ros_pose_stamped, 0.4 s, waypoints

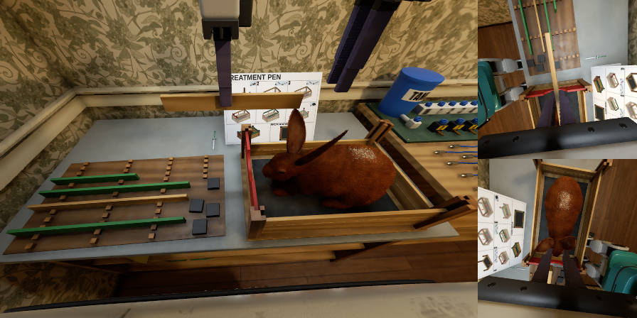R 459 -220 1197, -1 0 -100, -100 0 1, 26. L 470 7 1162, -1 1 -100, 100 0 -1, 9. Base. Head -3 50. Camera 147 -4 1340, 64 -3 -76, -5 -100 0
right_pose: {position: {x: 0.4594, y: -0.2201, z: 1.1971}, orientation: {x: 0.706, y: -0.708, z: -0.001, w: 0.004}}
right_gripper: {position: 0.0263}
left_pose: {position: {x: 0.4696, y: 0.0068, z: 1.1615}, orientation: {x: -0.707, y: -0.707, z: -0.001, w: 0.005}}
left_gripper: {position: 0.0091}
base: {forward: 0.0000, left: 0.0000, turn_left: 0.000}
head: {pan: -0.053, tilt: 0.871}

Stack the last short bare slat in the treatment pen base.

right_pose: {position: {x: 0.4589, y: -0.1937, z: 1.1710}, orientation: {x: 0.706, y: -0.708, z: -0.005, w: 0.002}}
left_pose: {position: {x: 0.4589, y: -0.0570, z: 1.1616}, orientation: {x: -0.707, y: -0.707, z: 0.000, w: 0.001}}
left_gripper: {position: 0.0003}
base: {forward: -0.0006, left: -0.0001, turn_left: 0.000}
head: {pan: -0.051, tilt: 0.869}
